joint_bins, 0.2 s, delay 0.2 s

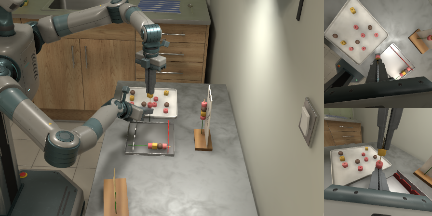R joints 76 46 -92 120 -148 29 50, 638 -29 61, 54 72 -43, 80 -60 0, 2. L joints 107 9 -97 78 107 -89 121, 639 -27 162, 0 -1 -100, 80 -60 1, 6. Torso joints 577. Base. Camera 695 -1573 1005, 0 86 -51, 100 2 3

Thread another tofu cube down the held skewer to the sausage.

128 128 128 128 128 128 128 0 127 128 128 128 127 129 128 16 128 128 128 128
